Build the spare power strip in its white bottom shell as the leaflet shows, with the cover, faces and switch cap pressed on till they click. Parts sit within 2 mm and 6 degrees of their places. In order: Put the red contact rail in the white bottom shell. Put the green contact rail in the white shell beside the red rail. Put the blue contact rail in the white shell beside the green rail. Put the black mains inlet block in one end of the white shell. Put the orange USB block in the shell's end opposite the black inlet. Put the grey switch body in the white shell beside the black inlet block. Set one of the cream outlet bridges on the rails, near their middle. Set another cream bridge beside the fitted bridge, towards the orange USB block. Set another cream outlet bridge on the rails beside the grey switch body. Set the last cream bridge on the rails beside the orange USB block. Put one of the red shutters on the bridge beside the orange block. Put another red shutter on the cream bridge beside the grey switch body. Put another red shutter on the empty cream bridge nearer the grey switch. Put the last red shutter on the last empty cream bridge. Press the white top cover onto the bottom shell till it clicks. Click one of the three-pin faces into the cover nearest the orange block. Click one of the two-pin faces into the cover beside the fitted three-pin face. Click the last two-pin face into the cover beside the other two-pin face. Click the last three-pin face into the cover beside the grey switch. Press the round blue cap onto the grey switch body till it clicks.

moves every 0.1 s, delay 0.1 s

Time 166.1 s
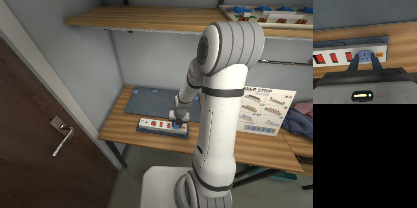C547 R536671359500600501599500484035e539529317

R500500500
hold
hold
R500500500499500500510
R500500500499500500507
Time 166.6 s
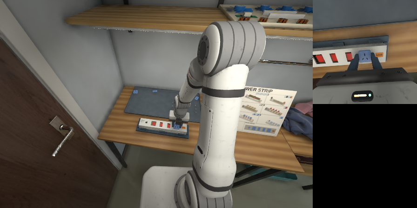C548 R536671359500600500599500484035e539529316

hold
hold
R500496500
R499490500
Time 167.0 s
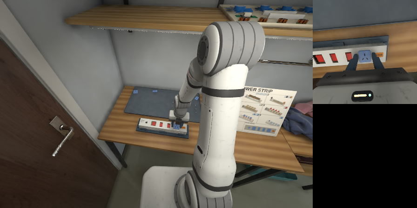C548 R536671359500600499599500484042e539529316

R497484506501500500500
R494483516501499500500
R490487529501498500507
R486494540501496500500
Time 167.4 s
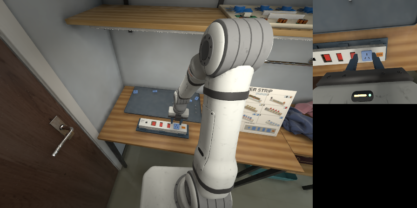C548 R534664363500600500599500485042e539527313

R482498547502496500500
R481500551502496499500
R481500552503495500500
R481500552503495500500
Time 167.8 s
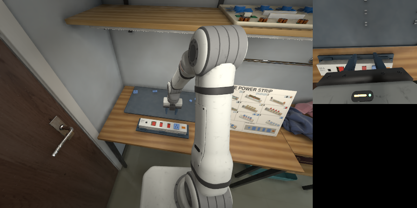C548 R527663383501600503600499491049e535532321

R481500551503496500500
R481500551502496500500
R481500551502495500500
R481500552503495500500
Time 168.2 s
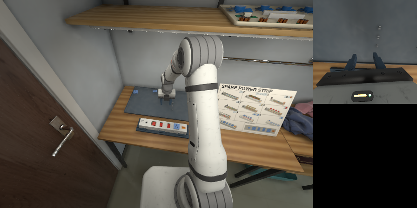C548 R518663407501600506600499498049e530543334

R481500552503495500500
R481500552503496500500
R481500551503496501500
R481500551503495501500
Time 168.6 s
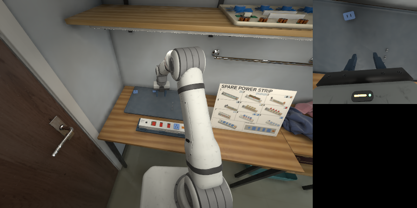C548 R510663428500600509600499505049e526555345

R481500551503495500500
R481502551503496500500
R483506546503496500500
R486513537502497501500
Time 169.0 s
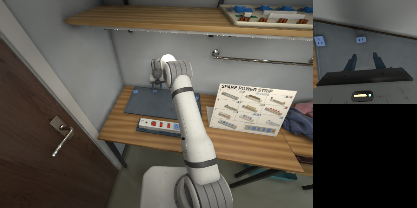C548 R503664446499599512599499510049e523568353

R491518525502498501500
R496518513
R499512504
hold
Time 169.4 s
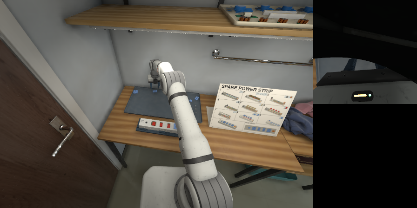C548 R500671455498599514599500513049e521584360

R500501500
hold
hold
R500506499500499500500
R500513499
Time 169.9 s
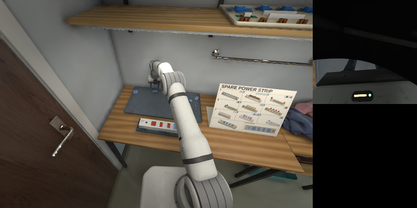C548 R500671455498599514599500513049e521585360

R500519500
R500520500
R500516500
R500510500
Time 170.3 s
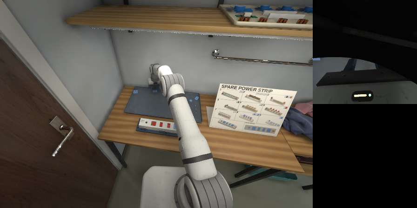C548 R500679455498599514599500514049e521589361

hold
hold
R500500499500500499460
R500500499500500499460
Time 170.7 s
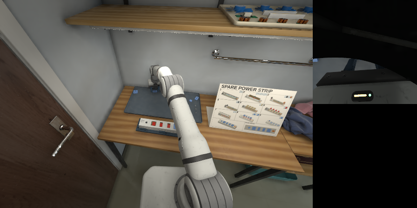C548 R500681455498599514599500514049e520590362

R500500500500500500460
R501500500500500500460
R501500500500500500490
R500500500500500500490
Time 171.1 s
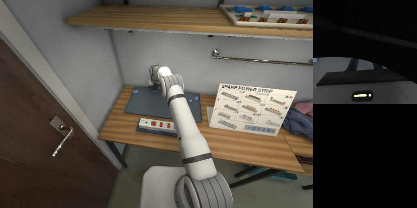C548 R500681455499599514599499514039e520590362

R500500500500500500490
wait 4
R500492500
R500484500
R500472499
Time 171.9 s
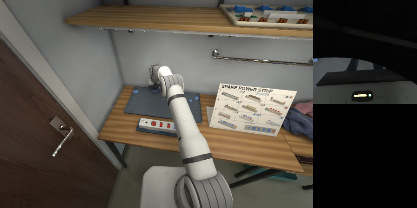C548 R500679455499599514599499514038e520590362

R500466496500499500500
R503465487500495500500
R506470476500491500500
R509479464500486500500
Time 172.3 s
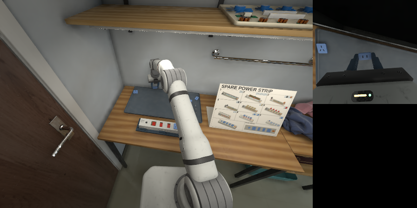C548 R501666452498599514598499518038e521580358

R511489456499483500500
R512496452499481500500
R512499451499481500500
R511499451499481500500
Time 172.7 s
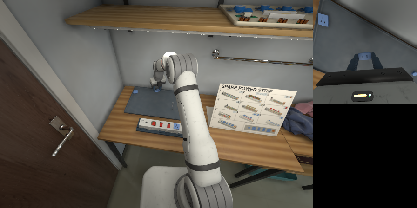C548 R505662434495599513591499542038e525560348

R511499451500481500500
R512500451500482500500
R512500451499482500500
R512500452499481500500
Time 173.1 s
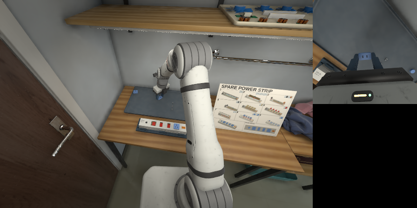C548 R511662411491599511574499567038e529544335

R512500452499481500500
R512499451499481500500
R512499451500481500500
R512500451500481500500
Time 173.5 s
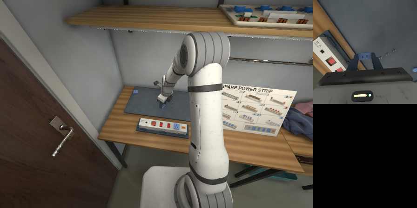C548 R516662391488599508553500585038e533535325

R512500451500481499500
R512500452499481499500
R512500453499482500500
R510503458499484500500
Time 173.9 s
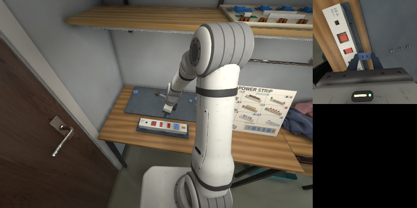C548 R520662374488599505532499595038e535530317

R509506465500487500500
R505510478500491500500
R503512489
R501509496
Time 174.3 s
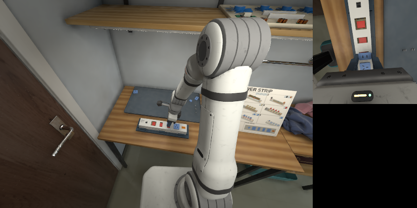C548 R523665361486599503516499599038e537527312

hold
hold
hold
hold
R500500500
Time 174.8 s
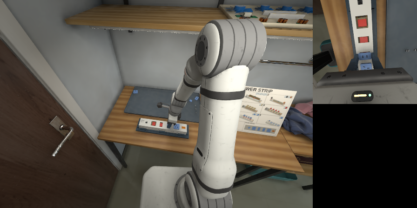C548 R523667361487599503516500599038e537528313

R500501500500499500500
R500504500
R500505500
R500506500
R500505500
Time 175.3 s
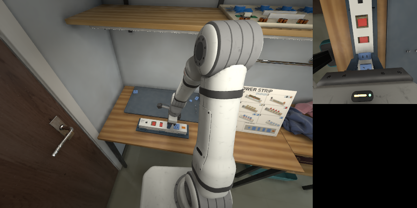C548 R523668361487599502515500599038e537528315

R500505500
R500504500
hold
hold
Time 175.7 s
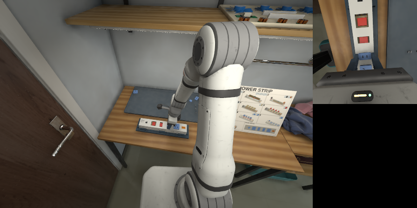C548 R523670361486599503515500599038e536529317

R500505500
R500509500
R500511500
R500512500
hold
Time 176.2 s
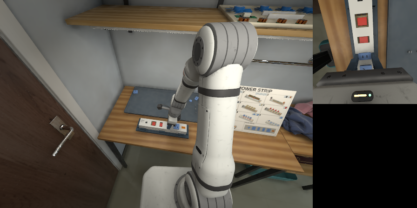C547 R523670361486599503515499599038e536530318

R500511500
R500506500
R500501500
R500500500
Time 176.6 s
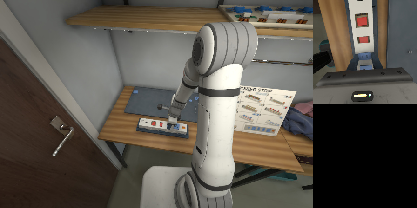C548 R523670361486599503515499599038e537530317

hold
hold
R500500500500500500510
R500500500500500500507
hold
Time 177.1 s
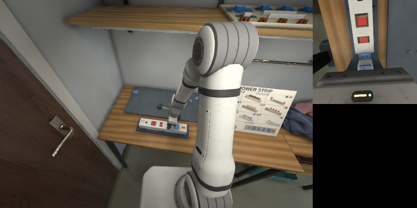C548 R523670361486599503515499599038e536529317

hold
R500496500
R501488500499499500500
R506483505499497499500
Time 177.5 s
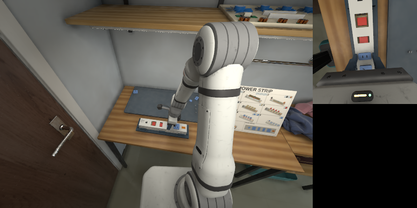C548 R523670361486599502515500599045e537529316

R513484514499494497500
R522489524499489495485
R530495533500485493500
R536499538500483492500
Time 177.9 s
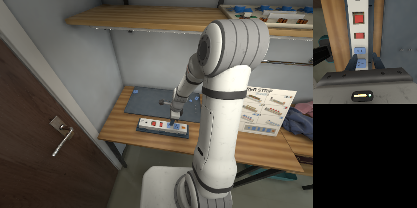C548 R530663368491600500503501600043e539529316

R538501540501482492500
R538501541501481492500
R537500541502481491500
R537500542503482491500
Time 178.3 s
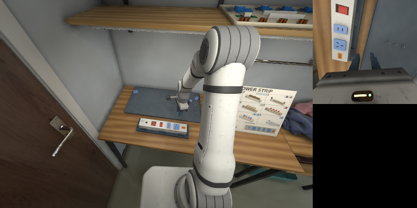C548 R546664384502600500477501597030e544535325

R537500542503482492500
R537500542504482492500
R537500542504481492500
R537499542505481492500
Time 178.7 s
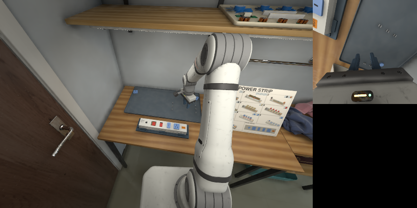C548 R559663399512599505456501590030e547539331

R537499542505482493500
R536500543506482494500
R536500543506481494500
R533504540506483494500
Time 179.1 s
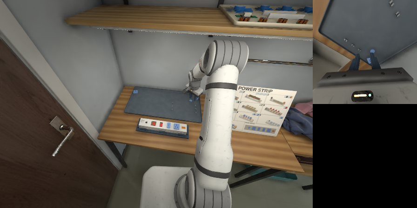C548 R576663419519597517432501573030e554548340

R527512534506486495500
R519517524505490497500
R510518513503494499500
R503513505
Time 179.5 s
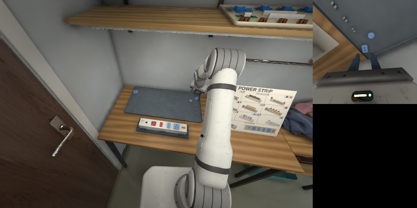C548 R586667431521594526420501561030e558554344

R500507501
hold
hold
R500506500
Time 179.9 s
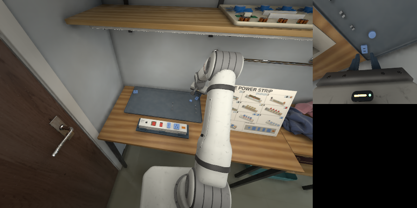C548 R587671432521594527419501559030e559556346

R500513500
R500519500
R500520500
R500516499
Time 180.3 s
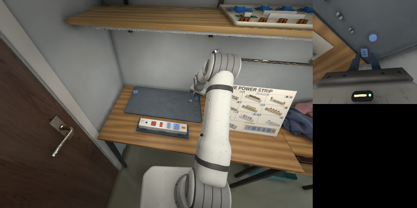C548 R587678432521594527419501559030e560560349

R500510499
R500504500
hold
hold
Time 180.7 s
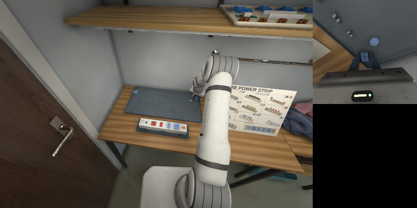C548 R587680432521594527419501559030e560562350

R500499499501500500469
hold
R500500500
hold
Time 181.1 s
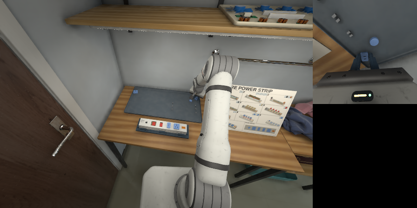C548 R587680432521594528419500559022e560561349

hold
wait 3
R500492499
R499483499
R499470499
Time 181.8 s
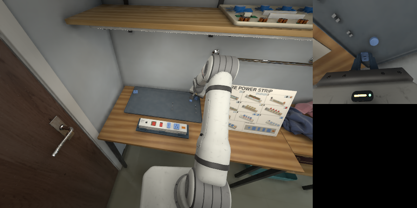C548 R586680432521594528419500559021e560561349

R496463497500499500500
R487464488499497500500
R477471478499496500500
R467483469500494500500
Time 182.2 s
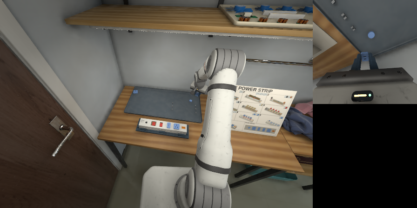C548 R583665429520594528418501557021e556549340

R460492463500493500500
R457497460500492500500
R457499460500492500500
R458500460500492500500
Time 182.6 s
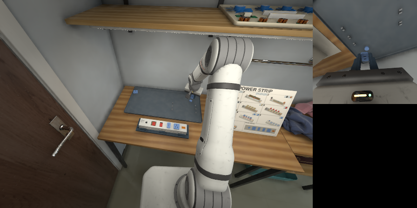C548 R567661414517594531412501548021e548538330

R457500460499493500500
R457500460499493500500
R457500460500492501500
R457501460500492501500
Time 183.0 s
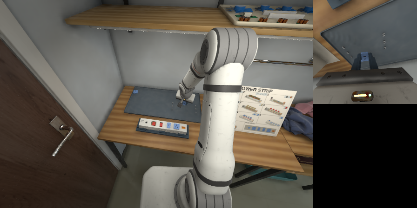C548 R551661399515594532408501540021e542533323

R457500460500492500500
R457501460500492500500
R458501460500493500500
R458501460499493501500
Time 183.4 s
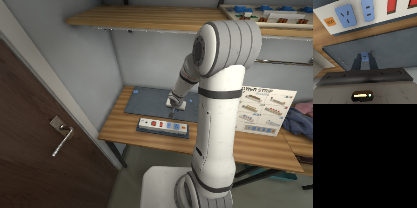C548 R532661381511593534404501528021e533527311

R458501461499493501500
R462504464500493500500
R468507470500494500500
R479511481500496501500
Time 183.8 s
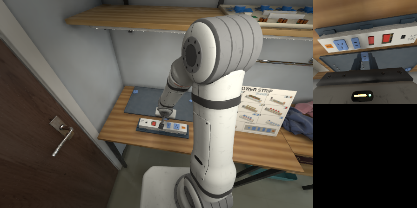C548 R515662365507593535402501518021e526525305

R489513490
R496510497
hold
hold
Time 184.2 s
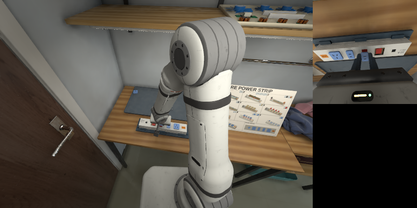C548 R511666361506593535401500516021e524526306

hold
hold
hold
R500502500
R500504500499500500500
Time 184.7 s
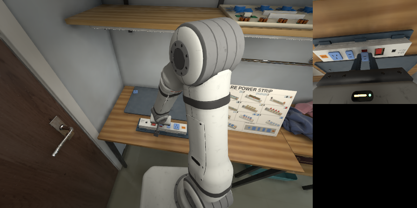C548 R511666362506593535401500516021e523526307

R500506500
R501506500
R500505500
R500504500
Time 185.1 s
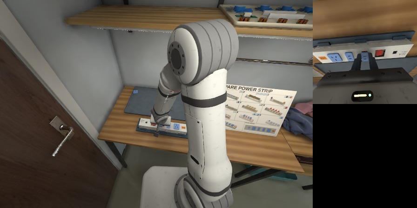C548 R511669361506594534401500516021e523528309

R500503500
hold
hold
R500505500
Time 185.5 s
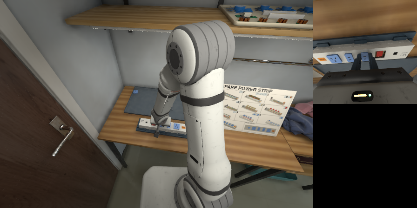C548 R511669362505594535401500516021e522528310

R500508500
R500511500
R500511500
R500512500
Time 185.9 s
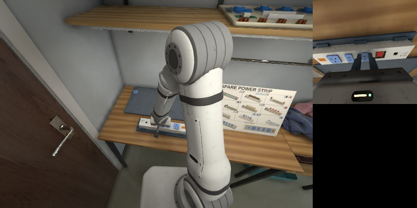C547 R511670362505593536401500516021e522528311

R500510500
R500505500
R500501500
R500500500
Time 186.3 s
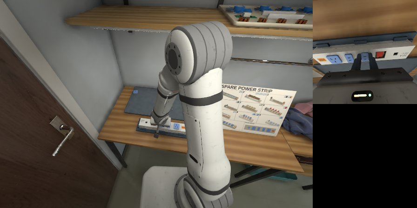C548 R511670362506593536401500516021e522528311

hold
hold
R500500500500500499510
R500499500500500499507
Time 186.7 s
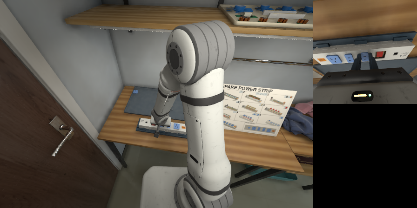C548 R511670361505594535401500516021e522528310

R500494500
R501490500
R501493500497500500500
R501498501493500501500
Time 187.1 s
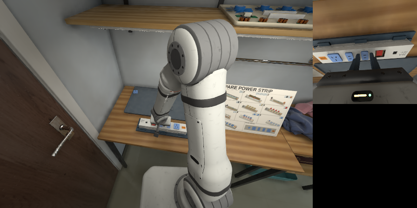C548 R511668361506594535401500516028e523527308

R500500502492500501500
R500500502491500501500
R500500501490500502500
R500501501488500502500
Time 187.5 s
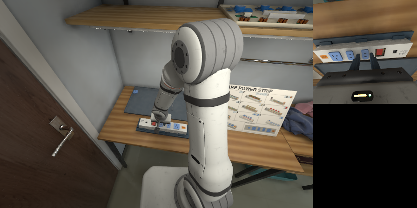C548 R511667362505597525401501516028e525527309

R500501501487500503500
R499500501485499503500
R499500501487499503500
hold
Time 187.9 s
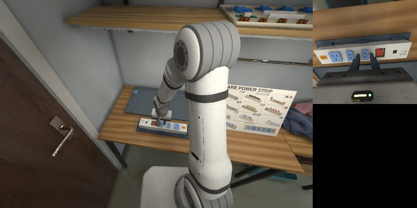C548 R511667362502600506401501516028e526529313

R500500499498500500500
hold
hold
hold
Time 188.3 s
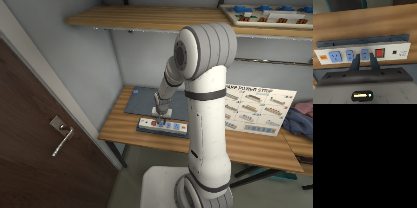C548 R511667362501600500401501515028e526530315

R500500500500500500471
hold
hold
hold
hold
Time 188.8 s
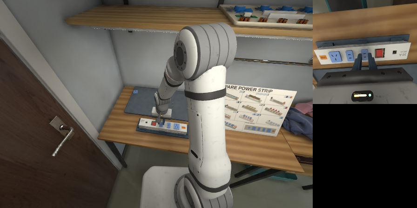C548 R511667362501600500401501515009e526530315

hold
hold
hold
R500501500
R500503500
